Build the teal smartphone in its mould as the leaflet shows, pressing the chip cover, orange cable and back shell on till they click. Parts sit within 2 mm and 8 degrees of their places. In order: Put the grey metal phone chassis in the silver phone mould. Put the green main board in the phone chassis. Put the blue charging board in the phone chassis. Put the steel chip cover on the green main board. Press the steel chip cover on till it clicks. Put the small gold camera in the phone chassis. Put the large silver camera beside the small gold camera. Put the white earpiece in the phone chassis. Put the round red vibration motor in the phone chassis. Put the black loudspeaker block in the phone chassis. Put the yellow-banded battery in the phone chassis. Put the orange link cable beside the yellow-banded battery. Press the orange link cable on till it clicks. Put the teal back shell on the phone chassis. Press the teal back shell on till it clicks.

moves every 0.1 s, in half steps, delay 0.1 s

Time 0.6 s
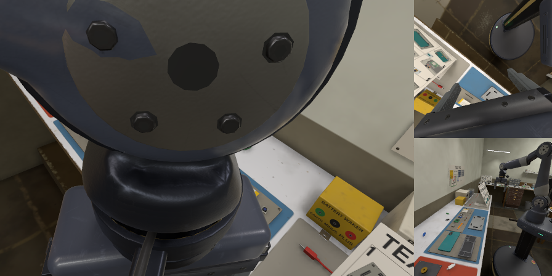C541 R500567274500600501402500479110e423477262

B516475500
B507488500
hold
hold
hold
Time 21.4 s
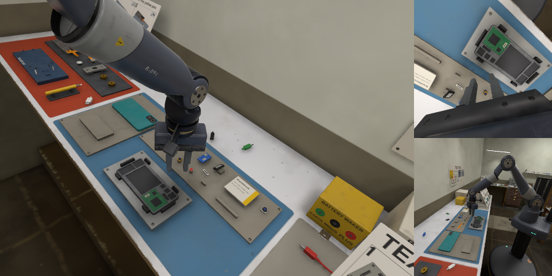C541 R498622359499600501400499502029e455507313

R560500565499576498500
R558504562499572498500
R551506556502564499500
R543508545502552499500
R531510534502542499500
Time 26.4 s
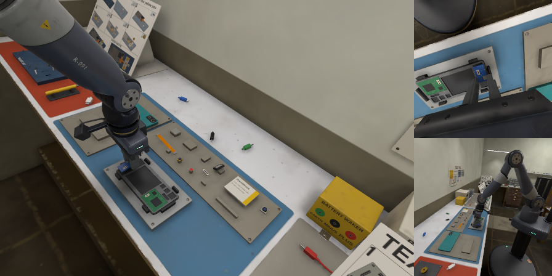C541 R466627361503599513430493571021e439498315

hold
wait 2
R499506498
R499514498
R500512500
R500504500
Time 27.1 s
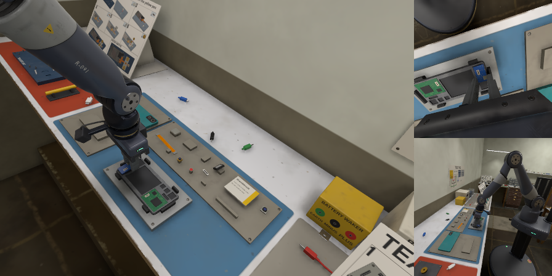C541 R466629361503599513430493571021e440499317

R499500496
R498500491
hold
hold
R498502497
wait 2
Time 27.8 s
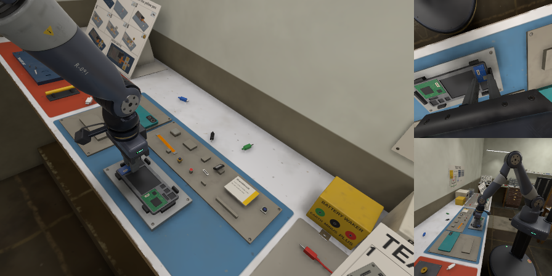C541 R466630360503599513430493571021e440499316

hold
R498500497500500500510
R498500497500500500505
hold
hold
R500494500
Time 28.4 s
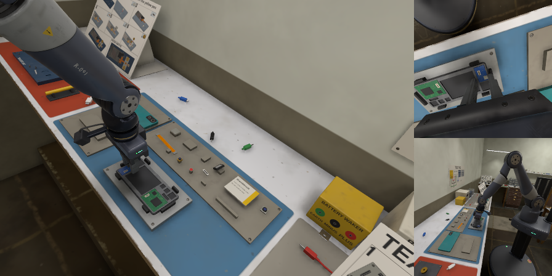C541 R465630360503599513430493571026e440499316

R500488500
R501480502500506500500
R505476506500516503500
R512474519498528504503
R521478534496540505500
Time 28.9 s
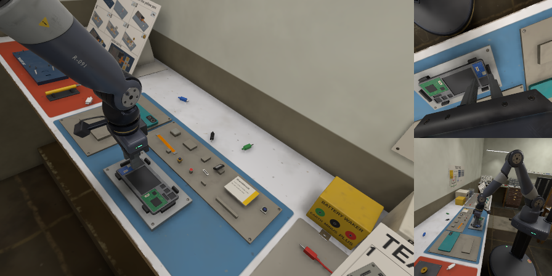C541 R467625362503599512439492579026e439497315

R531482550498554507500
R538488562498566507500
R541492569496572508500
R542496571495574506500
R542498571496576505500
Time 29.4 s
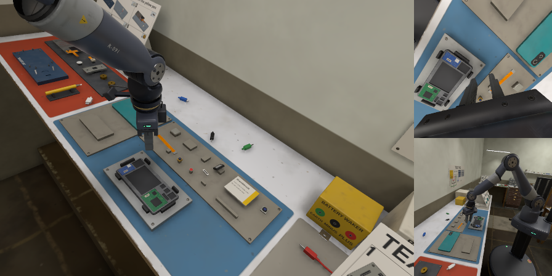C541 R475622377502600507488493599029e442503320

R542500571496578505500
R543502568495574504500
R539504563497568502500
R533506556498558501500
R526508543498546501500
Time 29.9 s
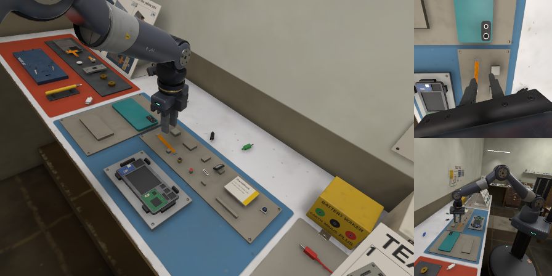C541 R487623397500600501557499582029e448523333

R518510529498534501500
R509510515500522500500
R505508506502512499500
hold
R499500498
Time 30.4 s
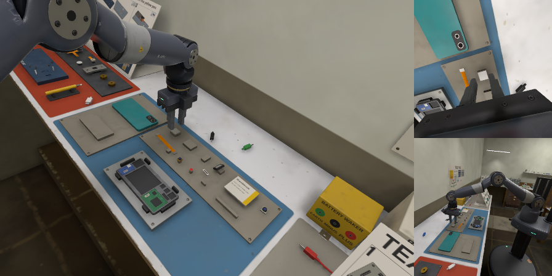C541 R490625402500600501571500570029e450531336

R499498498500500500500
hold
hold
hold
R499508498
R499516498
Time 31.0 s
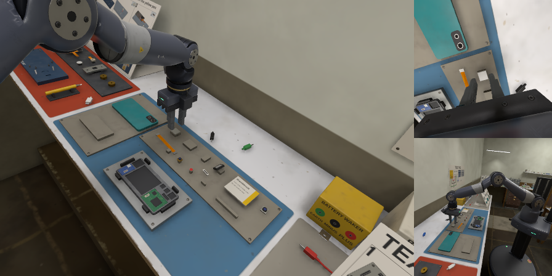C541 R490626402500600500572500570029e450531336

R499518498
R499516498
R499514498
R499510498
R499504498
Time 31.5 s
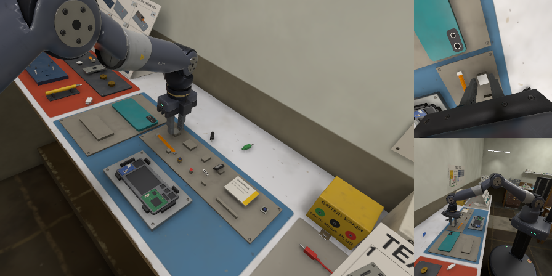C541 R490630402500600500571500570029e451534337

R499502498
R499500498500500500489
hold
hold
hold
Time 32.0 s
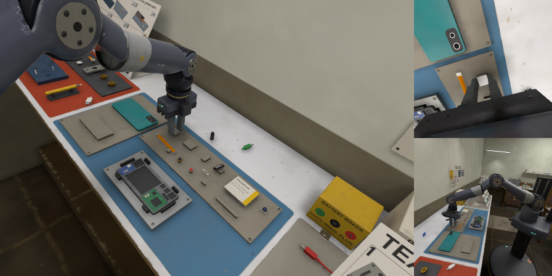C541 R490631402500600500571500570024e451534337

hold
hold
R499498498500500500510
R499498498500500500505
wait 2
R499494498
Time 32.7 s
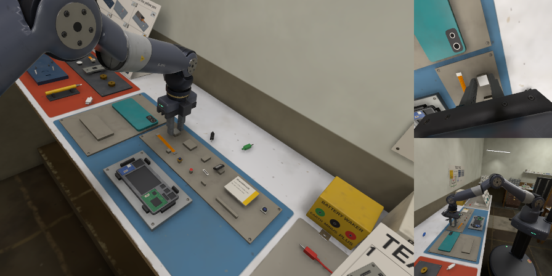C541 R490631402500600500571500570029e451534337

R499486498
R499478498
R499474498
R500476497
R500484497
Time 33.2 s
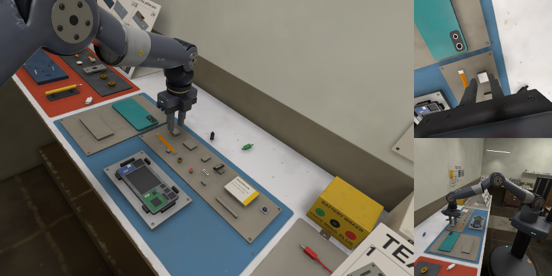C541 R490626402500600500571500570029e450531336

R499492498
hold
hold
hold
R500506497
R499516496
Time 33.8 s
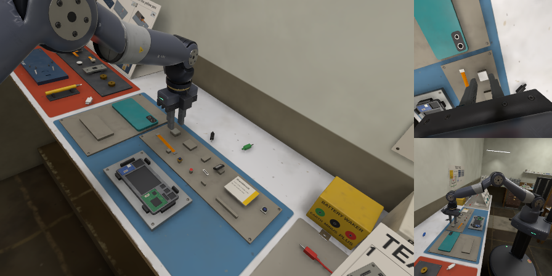C541 R490626402500600500571500570029e450531336

R498518497
R499516498
R499512498
R499510498
hold
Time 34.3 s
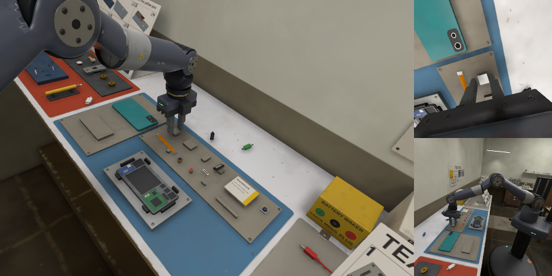C541 R489630402500600500571500570029e451533337

hold
R499498498500500500489
hold
hold
hold
hold
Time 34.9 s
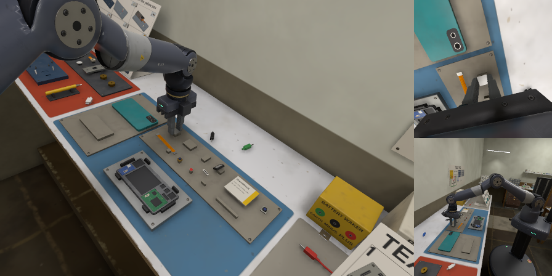C541 R489631402500600500571500570022e451534337

R500500497500500500495
hold
hold
R499490498
R500482497
R498474491
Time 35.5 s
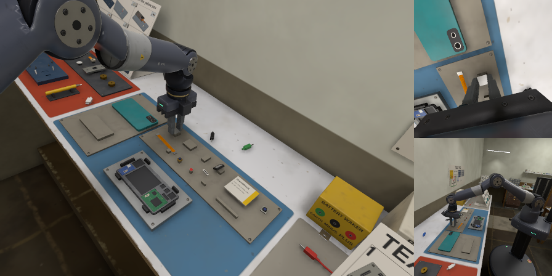C541 R489629402500600500571500570021e451533337

R498470481
R495472461
R495476438
R495480418
R492486408
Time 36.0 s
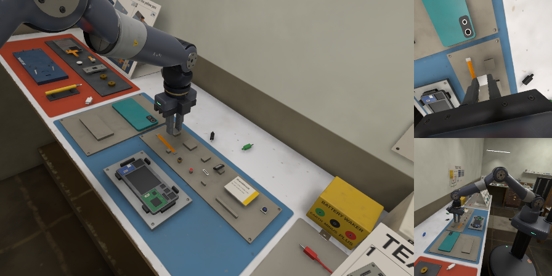C541 R489623389500600500572500570021e450519329

R491490401
R490494399
R490496399
R491498401
R491500401
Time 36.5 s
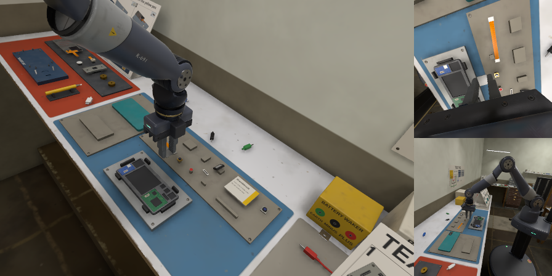C541 R487622365500600500572500570021e449506318

R491504401
R491506406
R492510415
R495514431
R495518451
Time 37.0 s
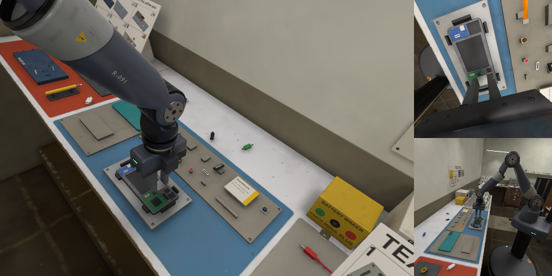C541 R486624339500600500572500570021e450497305

R497518470
R499516486
R499510496
hold
hold
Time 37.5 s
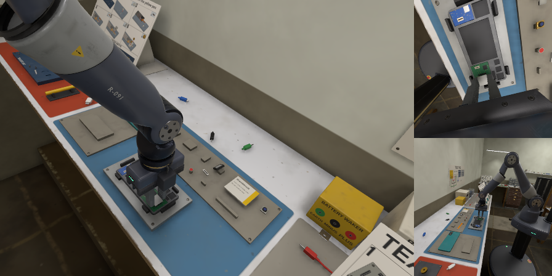C541 R485628335500600500572500570021e452498305

hold
R500504500500498500500
R500508500
R498508501
R498506501
R500504500
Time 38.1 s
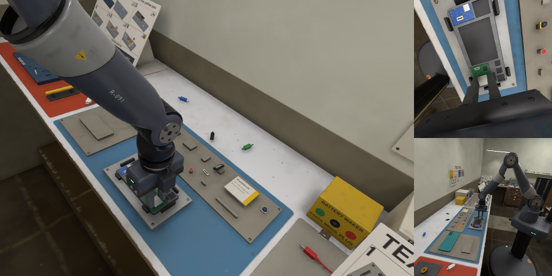C541 R485629335500600500571500570021e452499305

hold
hold
R499500498
R499500498500500500510
R499500498500500500506
hold
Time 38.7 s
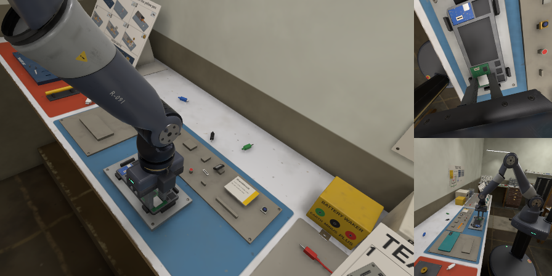C541 R485630335500600500571500570027e453499306

hold
hold
R500492500
R500488500
R499490498
R499496498500502500500
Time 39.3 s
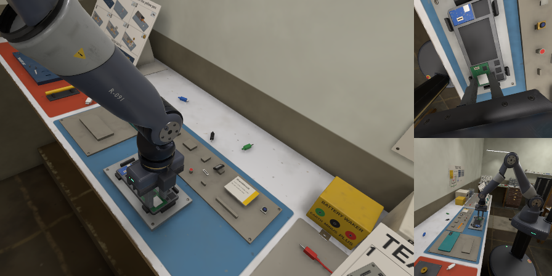C541 R485628335500600500571500570027e452499305

hold
hold
R499500498500500500480
hold
hold
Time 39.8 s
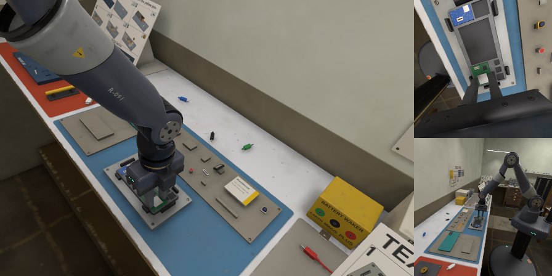C541 R485628335500600500572500570020e452498305

R498498501
hold
hold
R499500498
R499504498
R499508498
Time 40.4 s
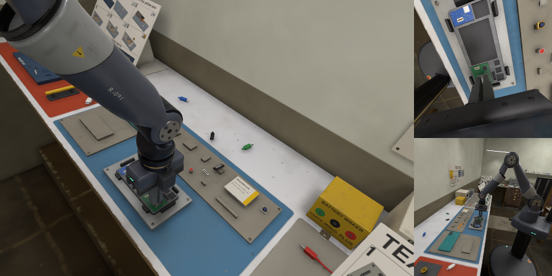C541 R485629335500600500572500570005e452498305

R500512500
R500512500
R500514500
R500518500
hold
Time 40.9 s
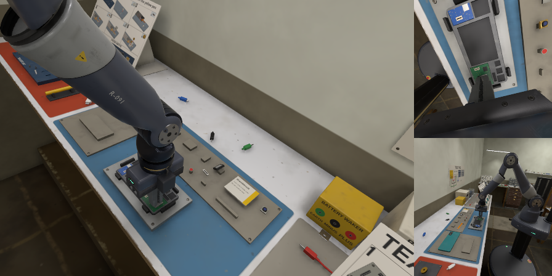C541 R485630335500600500572500570005e453499306

hold
R499508498
R499500498
R499490498
R500480500500498500500
R500476503500490500500
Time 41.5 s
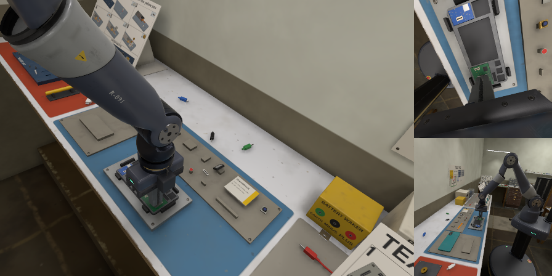C541 R485629335500600500572500570005e452499305

R502476509500478500514
R506478521500464500500
R510480533500452500500
R514484547500438500500
R515490559500428500500
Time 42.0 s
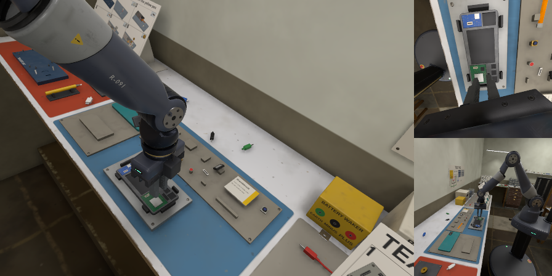C541 R487623341500600500546500589019e450498306

R516494563500424500500
R518496562500424500500
R518498562500424500500
R517502561500426500500
R517504558502430499500
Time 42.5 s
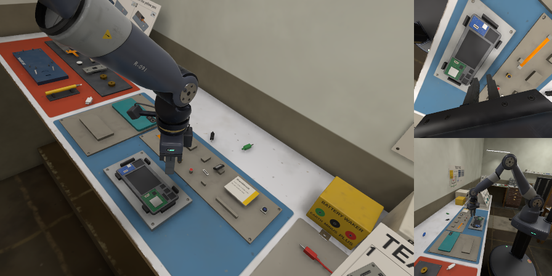C541 R491622358500600499478501597019e451505314

R516506553503434500500
R510510543501446502500
R508512529500460500500
R503510518500472500500
R502508509502482499500
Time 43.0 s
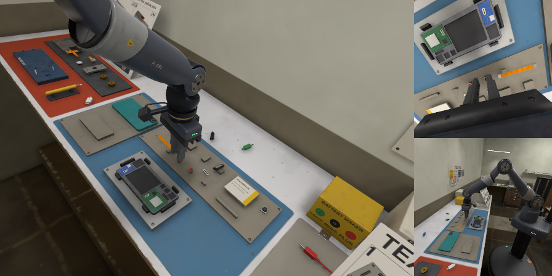C541 R494624370500600500433500575019e453511320

hold
R499502498
R499500498500500500500
hold
hold
R499506498500502500500
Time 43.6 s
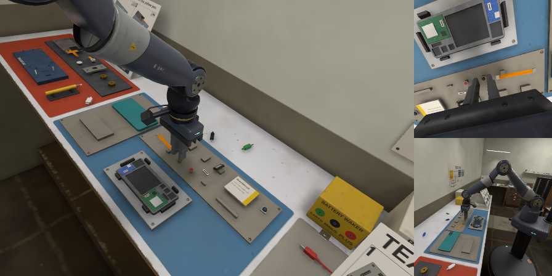C541 R495625370500600500429500571019e454512321

R500514500
R500518500500502500500
R500516500500504500500
R499512498
R499510498
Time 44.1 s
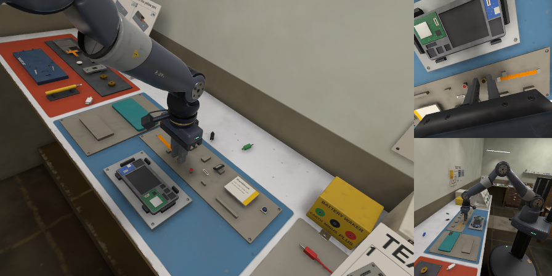C541 R495630370500600500431500572019e455515322

hold
hold
R500498500500500500490
hold
hold
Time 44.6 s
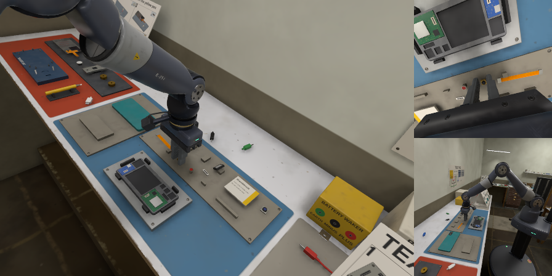C541 R495630371500600500431500572012e455515322

hold
hold
R499498498502500499497
hold
hold
hold
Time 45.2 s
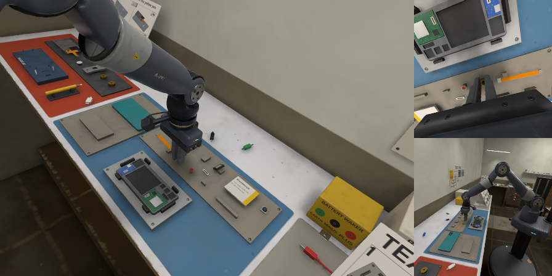C541 R495630371500600500431500572011e455515322

R499492498
R499484498
R498474494498500501500
R497472487500498503500
R492472471501498504500
R489474453501500507500
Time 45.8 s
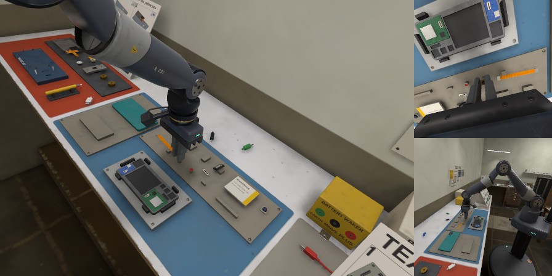C541 R494625369499600500430499572011e454510319

R487482434499500508500
R483492422499500508500
R482500421501500507500
R482506428501498507500
R486514443501498507500
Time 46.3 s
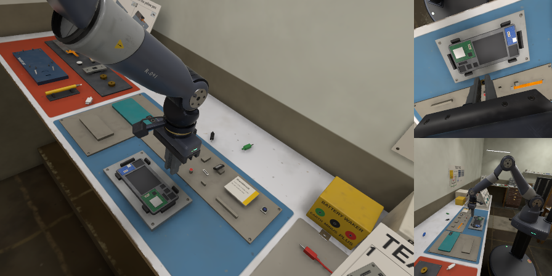C541 R491623350492600501431494572011e454502309

R489522460499500506500
R494520479
R498516491500500503500
hold
R499502498
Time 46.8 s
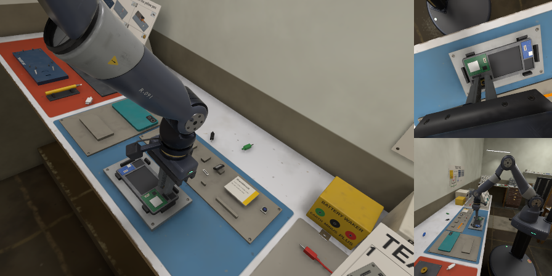C541 R489628343488599500431491571011e457504308

hold
hold
R500500500
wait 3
R497506500
R497512500
R498510501
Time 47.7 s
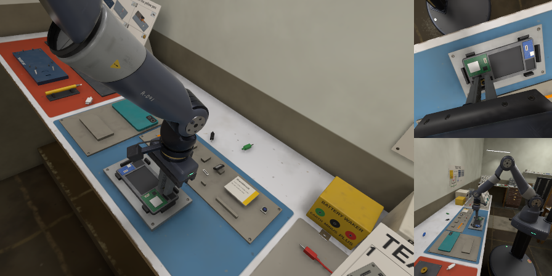C541 R489629343488599500430491571011e457505308

R500504500
R503500500
R507500499500500497500
R504502499499500486500
R499504498499500476500
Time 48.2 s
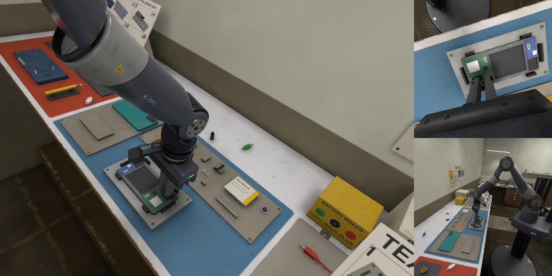C541 R490630343489599500430492571011e457504309

R499502498501500482500
R500502500
hold
hold
R500500500500500500504
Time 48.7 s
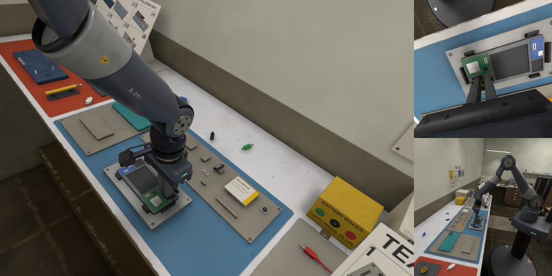C541 R490630343500600501430499571011e454503309

hold
hold
R499500498
R499498498
R499492498
R502484499
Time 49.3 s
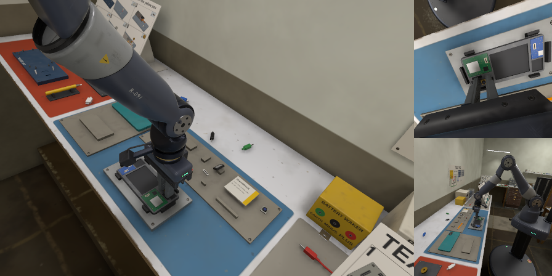C541 R490630343500600501430499571015e454503309

R509474498
R520470497500500500508
R542472495
R565478495
R588486493500498500500
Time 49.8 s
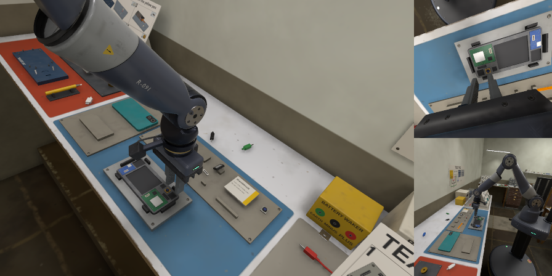C541 R497624343500600501430499571023e454501306

R601490490
R608494490499498498500
R608496492499498498500
R607500491
R607502491500498500500
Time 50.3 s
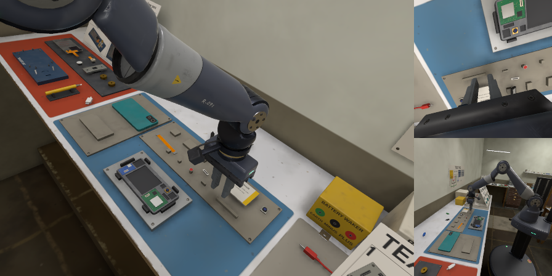C541 R528622341500600500429500570023e470514304

R599504491
R591506493
R576508494
R559510495500498497500
R536510497
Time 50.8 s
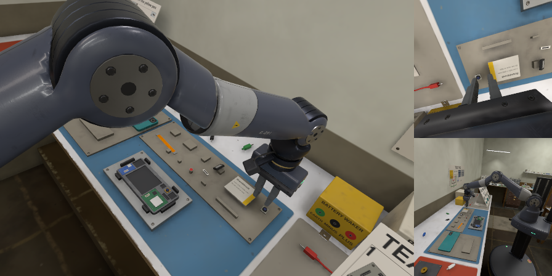C541 R549623339499600500428499569023e480530303

R519510498
hold
R502502499
hold
hold
hold
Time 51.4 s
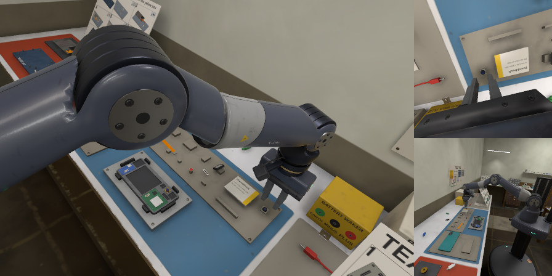C541 R553626339500600500427500569023e483537303

R497510502500498500500
R497520502500496500500
R498524501500494500500
R498520501500494500500
R497516500
R497514500
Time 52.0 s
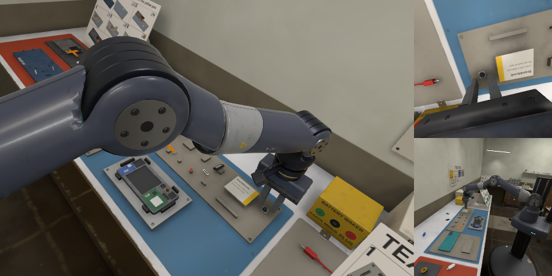C541 R553631340500600500425500566023e484540303

hold
R500502500
R500498500500500500489
hold
hold
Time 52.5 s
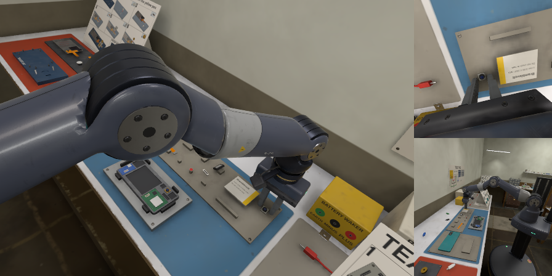C541 R553632340500600500425500566016e484541304

hold
hold
R497498500500500500495
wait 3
R499490498
R499482498
R494472499502500499500
R483468501503502500500
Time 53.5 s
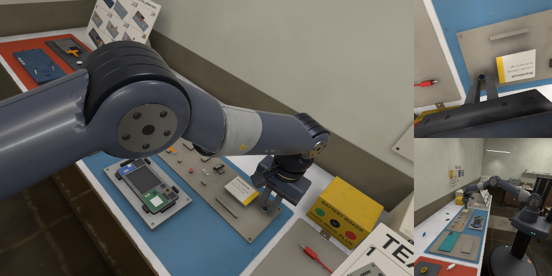C541 R553630340500600500425500566015e483539303

R461466502504502499500
R440468504504502499500
R418474505507502499500
R402484505508504501500
R395490505508504501500
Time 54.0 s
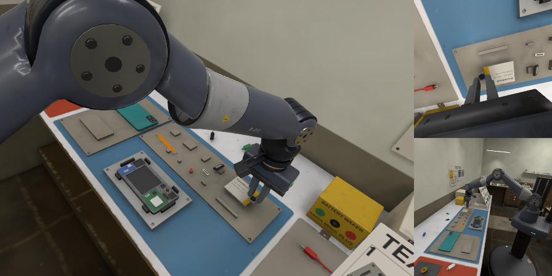C541 R539623340501600505426497567015e474518302

R395494505508504501500
R394496506510504500500
R396500507510504500500
R402504505508504501500
R412508505507502502500
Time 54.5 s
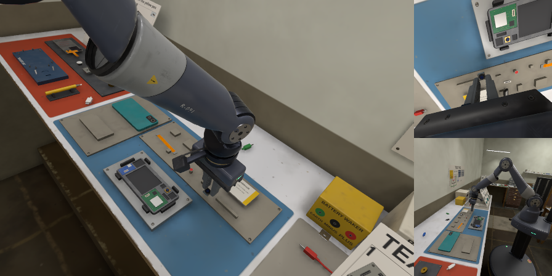C541 R511622342501599514429491570015e460503301

R427512504506502501500
R444516503506502501500
R466518501
R486514501
R494508499
